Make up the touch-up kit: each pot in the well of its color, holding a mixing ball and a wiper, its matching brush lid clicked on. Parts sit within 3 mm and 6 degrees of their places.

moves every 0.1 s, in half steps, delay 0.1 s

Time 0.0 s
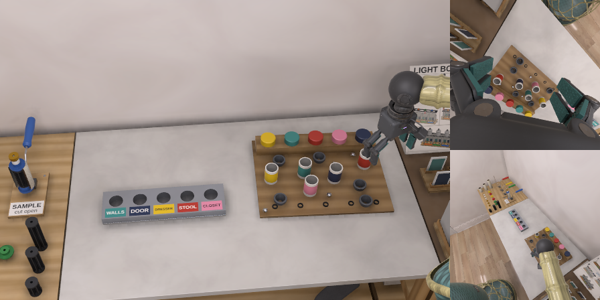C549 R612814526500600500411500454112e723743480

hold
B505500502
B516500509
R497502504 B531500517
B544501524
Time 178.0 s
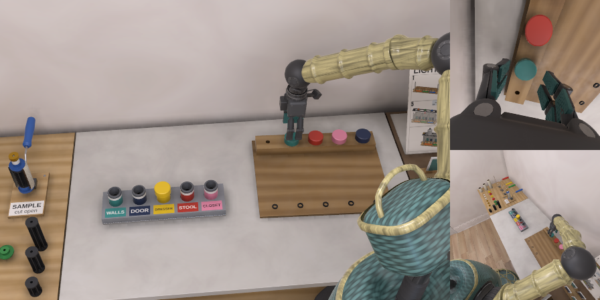C549 R557865596500600500506500400066e642743540

hold
hold
hold
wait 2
R500510498
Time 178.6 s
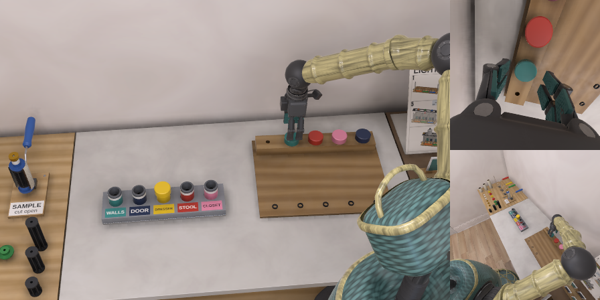C549 R557865596500600500505500400066e642743540

R500522498502502500500
R500534498
R500538498500500500500
R500532498
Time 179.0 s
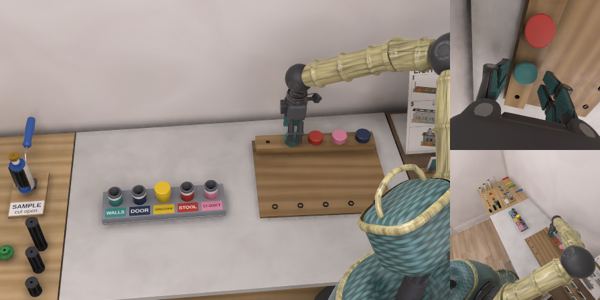C549 R557870596500600500505500400066e640745541

R500520500
hold
R500500498
R500498498500500500474
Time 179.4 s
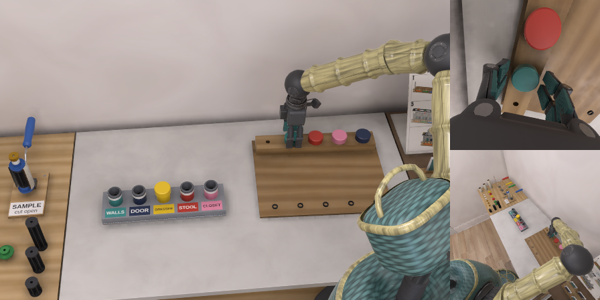C549 R557874596500600500505500400066e639746542

R500500500
hold
hold
R498500498
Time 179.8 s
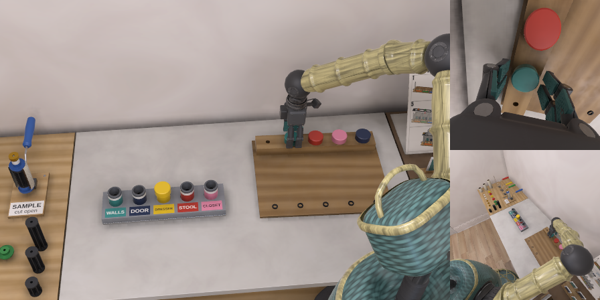C549 R557874596500600500505500400060e639746542

hold
hold
hold
R500488500
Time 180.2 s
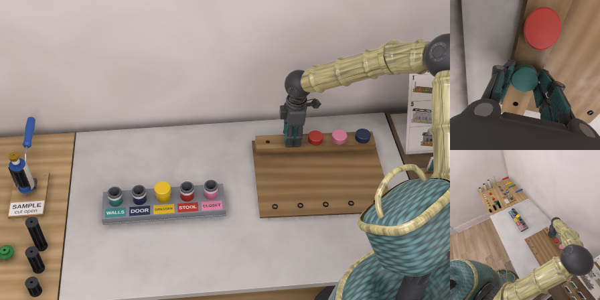C549 R557874596500600500505500400048e639746542

R500472500
R500444498e521480485
R496422497e524474480
R479418490
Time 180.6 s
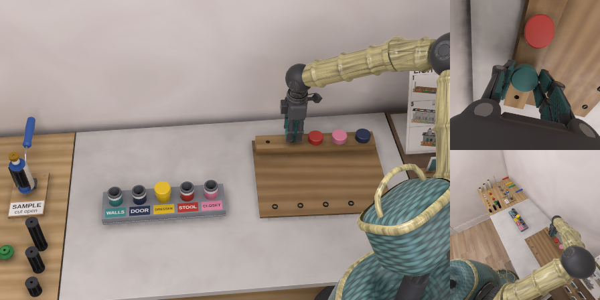C549 R557864596500600500505500400048e643742539

R457428480
R428456471
R409484462
R402500458500498500500e425498499
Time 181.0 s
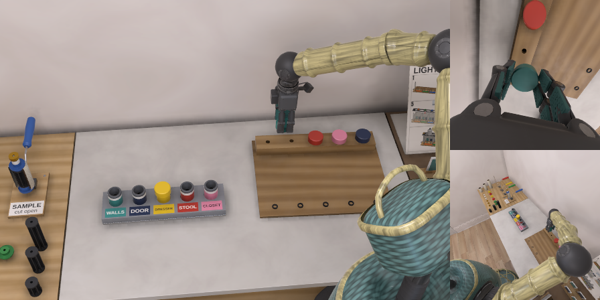C549 R543853590500600500505500400048e633737535

R400502458e425502499
R402500458e424502495
R402498458e422502492
R400498458e423504490
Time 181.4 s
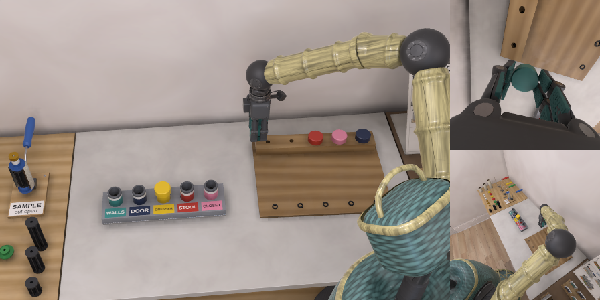C549 R521854581500600500506500400048e616737534

R402500458e423506488
R402500458e421510486
R402500458e422512484
R402500458e422514484
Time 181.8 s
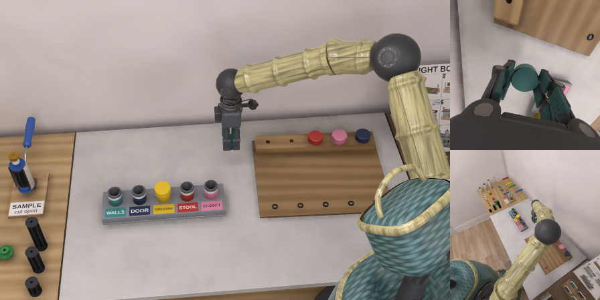C549 R499854571500600500506500400048e598739531

R402500458500498500500e422516482
R402498458e422518480
R402500458e423522478
R402500458e423524474
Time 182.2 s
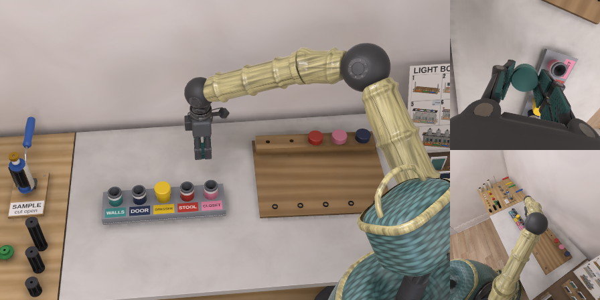C549 R478853562501600500507500400048e581743526

R400500458e424528472
R401500460502498502500e426530473
R404500458e426534471
R402498458e423538466
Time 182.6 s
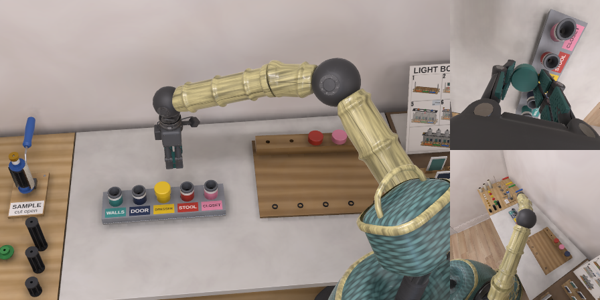C549 R456853553500600500508500400048e563750520

R402500458e421544466
R400500458
R401502460
R405502461
